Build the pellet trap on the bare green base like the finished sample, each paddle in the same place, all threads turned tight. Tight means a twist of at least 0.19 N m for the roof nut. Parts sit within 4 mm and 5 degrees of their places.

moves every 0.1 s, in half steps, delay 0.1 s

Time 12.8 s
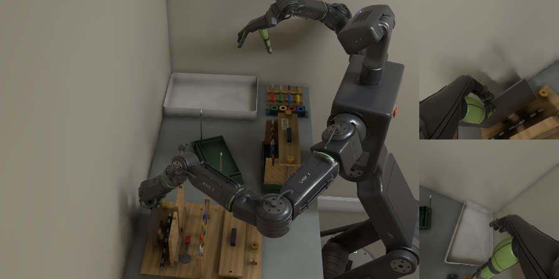C542 R539767675500600500408500539096t515488623i521606624m504606625r487607622l472604602e620752703 L456808517500600499600500491000t516459623i524447625m507447625r491460559l480462554e540761466

L523420549500494500500
L525424551500492500500
L525422551500492500500
L527422550500494500500
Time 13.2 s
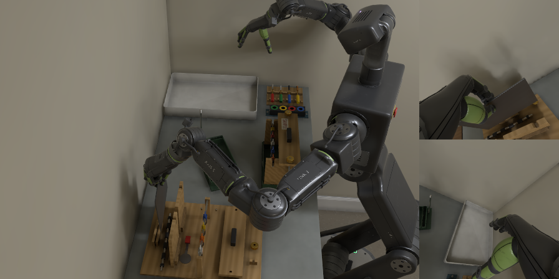C542 R539767675500600500408500539096t515488623i521606624m504606625r487607622l472604602e620752703 L460792527500600499600500496000t516459623i524447625m507447625r491460559l480462554e536759469

L527424550500494500500
L527426552500494500500
L531434559500492500500e464480547
L533448568500490500500e463478553
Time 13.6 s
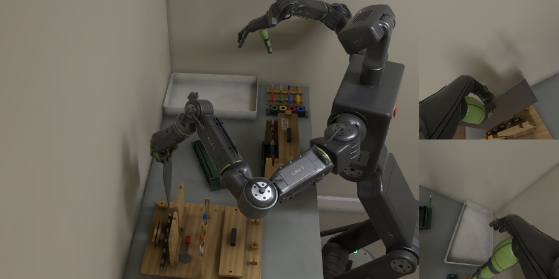C542 R540767675500600500408500539096t515488623i521606624m504606625r487607622l472604602e620752703 L465777538499600500600501501000t516459623i524447625m507447625r491460559l480462554e530756476

L537468575500490500500e464484557
L538482579500490500500e465492561
L540490580500490500500e468492566
L540494580500488500500e469486569
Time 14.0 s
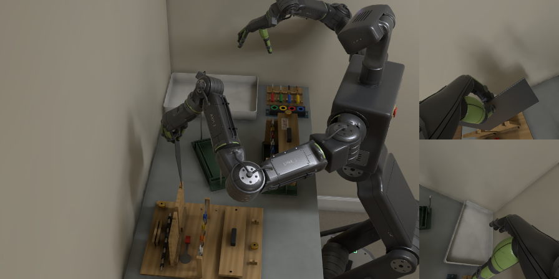C542 R540767675500600500408500539096t515488623i521606624m504606625r487607622l472604602e620752703 L472772554499600500600501509000t516459623i524447625m507447625r491460559l480462554e522753488

L540496580500488500500e476466564
L538502579500490500500e482452559
L536520572500490500500e487456554
L533532566500490500500e489470555
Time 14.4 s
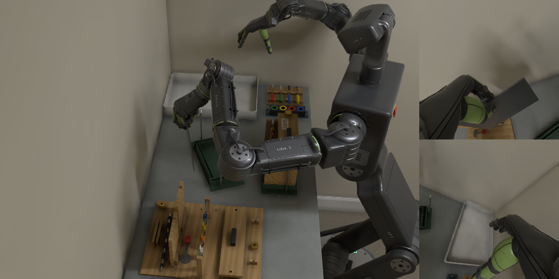C542 R540767675500600500408500539096t515488623i521606624m504606625r487607622l472604602e620752703 L480774572499600499599501517000t516459623i524447625m507447625r491460559l480462554e517747501

L530552557500492498500e489500555
L525560551500492498500e489518555
L524566547500492500500e490528549
L524564547502494500500e492534550
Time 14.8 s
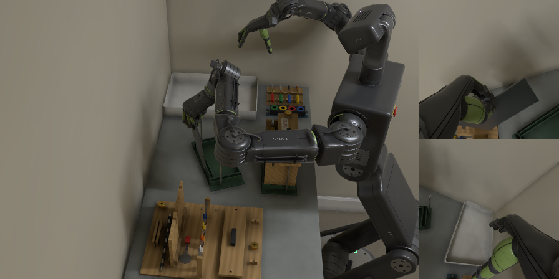C542 R540767675500600500408500539096t515488623i521606624m504606625r487607622l472604602e620752703 L486786584500600499597500523000t516459623i524447625m507447625r491460559l480462554e514745513

L526562547502494500500e495532554
L524560547500494500500
L521554540500494500500
L517540531
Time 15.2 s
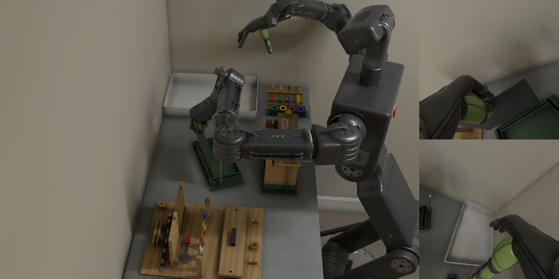C542 R540767675500600500408500539096t515488623i521606624m504606625r487607622l472604602e620752703 L490801595500600499596500528000t516459623i524447625m507447625r491460559l480462554e513752524

L512526519500496500500
L508514510
hold
hold
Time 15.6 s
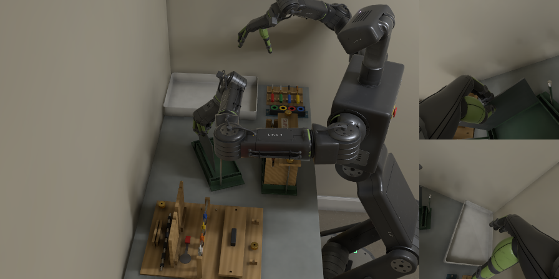C542 R540767675500600500408500539096t515488623i521606624m504606625r487607622l472604602e620752703 L492807599500600499595500530000t516459623i524447625m507447625r491460559l480462554e513756530

hold
hold
hold
L501494494
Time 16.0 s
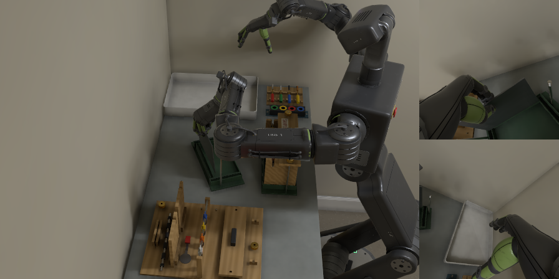C542 R540767675500600500408500539096t515488623i521606624m504606625r487607622l472604602e620752703 L492807599500600499595500530000t516459623i524447625m507447625r491460559l480462554e513757530

hold
hold
hold
L500500498497502505500
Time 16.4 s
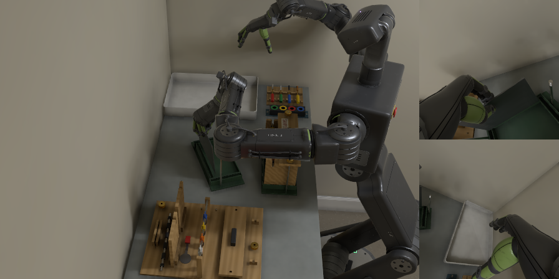C542 R540767675500600500408500539096t515488623i521606624m504606625r487607622l472604602e620752703 L492807599500600499595500530000t516459623i524447625m507447625r491460559l480462554e513757530

L500504500494502509500
L502508500494502509500
L502508500494502509500
L502510499
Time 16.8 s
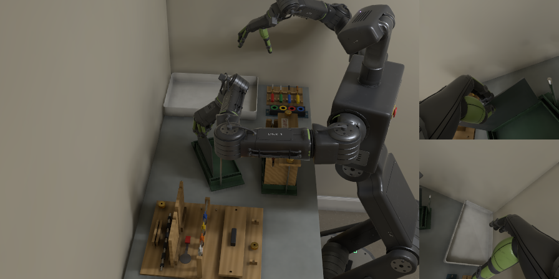C542 R540767675500600500408500539096t515488623i521606624m504606625r487607622l472604602e620752703 L492809599494600495596507528000t516459623i524447625m507447625r491460559l480462554e514757532

L500508498
L500504500
L499500504
L502500500504500501500
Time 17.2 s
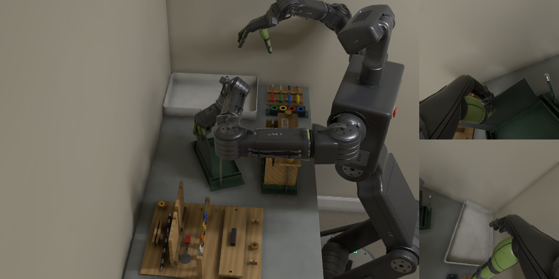C542 R540767675500600500408500539096t515488623i521606624m504606625r487607622l472604602e620752703 L492812600493600494596509528000t516459623i524447625m507447625r491460559l480462554e514759533

L504504493506500501500
L504508491
L502512490504500501500
L503514495
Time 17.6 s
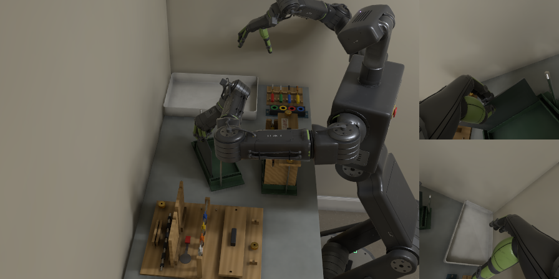C542 R540767675500600500408500539096t515488623i521606624m504606625r487607622l472604602e620752703 L492814599492600497596508528000t516459623i524447625m507447625r491460559l480462554e514760532

L503512497e501502504
L502504499
hold
hold
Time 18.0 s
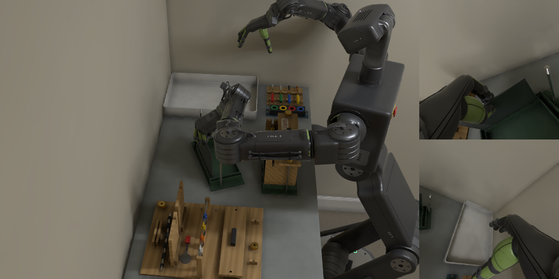C542 R540767675500600500408500539096t515488623i521606624m504606625r487607622l472604602e620752703 L492817599492600498596508528000t516459623i524447625m507447625r491460559l480462554e514761531

hold
L501498496t502480491i497510496m498511495l499500500
Lt499500500i500501500m500501500l500500501
Lt500502500i500498500m500498500l501500500
Lt500504500i500496500m501496500l501500500
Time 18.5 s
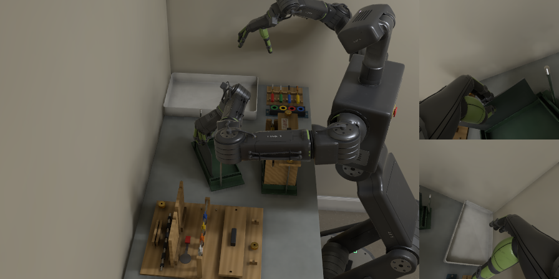C542 R540767675500600500408500539096t515488623i521606624m504606625r487607622l472604602e620752703 L492817599492600498596509528000t515461624i524446626m506447626r491460559l479462554e514761531

Lt500509500i500489500m500488499r500500502l500500501
Lt500511500i500490500l500500502
Lt500507501i500493500m500493500l500499504
Li500498500r500500502
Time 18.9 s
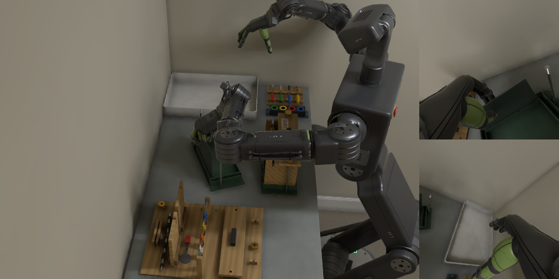C542 R540767675500600500408500539096t515488623i521606624m504606625r487607622l472604602e620752703 L492817599492600498596508528019t515470624i524436625m507436625r491460561l479462556e514761531

L500490498l500499503
L501474496m499501500r499500502
L498456483r499500502
L491444461502506500500r500500502l500500501
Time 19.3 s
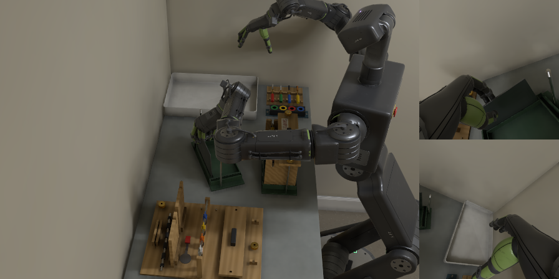C542 R540767675500600500408500539096t515488623i521606624m504606625r487607622l472604602e620752703 L492814598492600498596508528021t515471625i524435625m506435625r490460563l479461559e514760531

L485450433506510499500r500500502
L478466412509514498500r500500502e505476386
L475484399509516498500
L474492397509516498500
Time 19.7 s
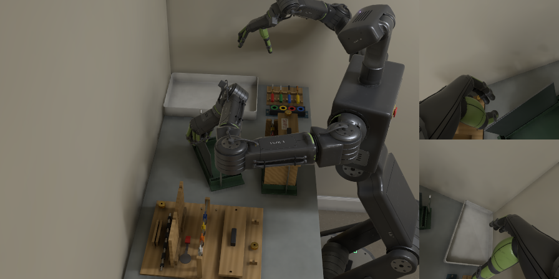C542 R540767675500600500408500539096t515488623i521606624m504606625r487607622l472604602e620752703 L488805584492600503598507520020t515471625i524435625m506436625r490460565l479461560e514755514

L473494399509516498500
L473498399509516498500e552496379
L473498399509516498500
L473498399509516496500
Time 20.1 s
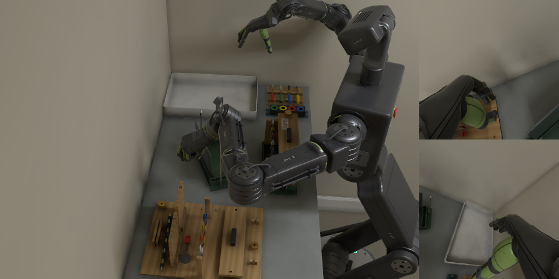C542 R540767675500600500408500539096t515488623i521606624m504606625r487607622l472604602e620752703 L483805562495599510600504509020t515471625i524435625m506436625r490460566l479461560e523754487

L475498399509516496500
L473498399509516498500
L475504408509516498500
L480514421507514498500
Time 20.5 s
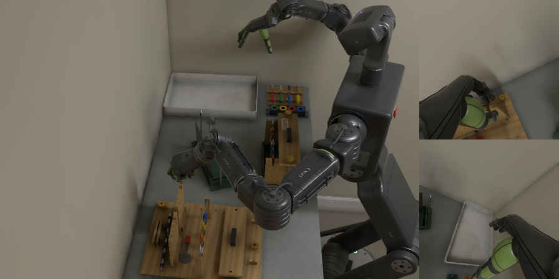C542 R540767675500600500408500539096t515488623i521606624m504606625r487607622l472604602e620752703 L477805541499599517600502497020t515471625i524435625m506436625r490460566l479461560e538754467

L485516443505510497500
L490510465
L496506483502502500500
hold
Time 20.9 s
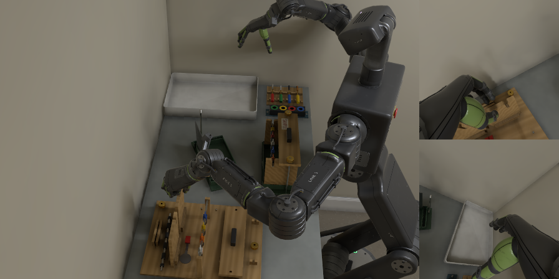C542 R540767675500600500408500539096t515488623i521606624m504606625r487607622l472604602e620752703 L474808530502598520600500491020t515471625i524435625m506436625r490460566l479461560e547755460

hold
hold
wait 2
L503498503
hold
